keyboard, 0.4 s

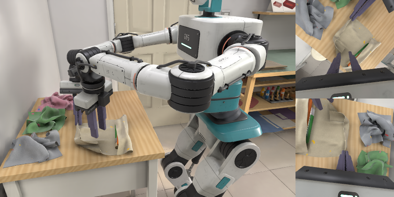R -280 451 761, -2 96 -29, -98 -7 -17, 2. L -166 402 626, -4 98 18, 43 -15 89, 33. Base. Camera 1270, 0 41 91, 100 0 0

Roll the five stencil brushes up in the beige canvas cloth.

R> z3 L> a15 f1 s11 i1 q13 l3 x3
